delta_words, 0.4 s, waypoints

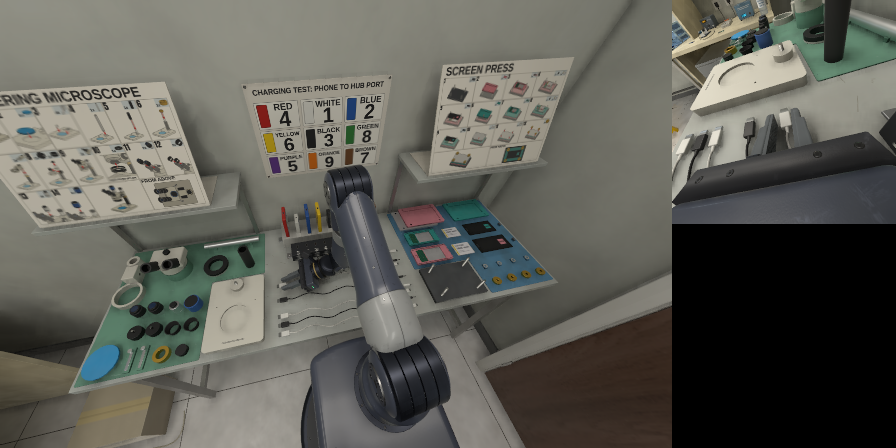R -183 746 381, -89 41 -18, -20 -1 98, 22. Base. Head -12 48. Camera 762, 0 74 67, 100 0 0

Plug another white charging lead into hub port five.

R left 5 down 4 near 1 tipaway 0 B500499501 E500500
